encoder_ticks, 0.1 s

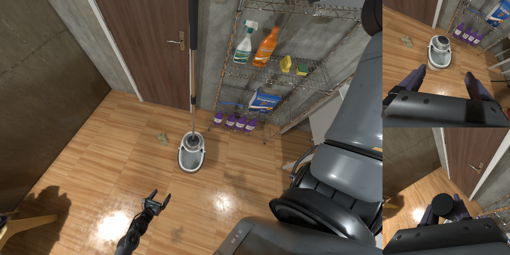R joints -29 134 49 71 -61 22 -66, 655 -428 1477, 74 7 -67, 10 -100 0, 36. L joints 17 37 -76 75 -8 11 -138, 356 77 673, 30 -75 -58, -81 -52 25, 94. Torso joints 490. Base. Camera 210 -44 1606, 37 -32 -87, -66 -75 0
1716,3574,2610,2861,1356,2298,1292,36,2244,2468,1186,2899,1961,2178,483,94,490,0,0,2048

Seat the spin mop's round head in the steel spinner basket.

1719,3564,2614,2874,1363,2287,1297,0,2243,2469,1186,2899,1962,2179,483,94,490,9,-8,2038
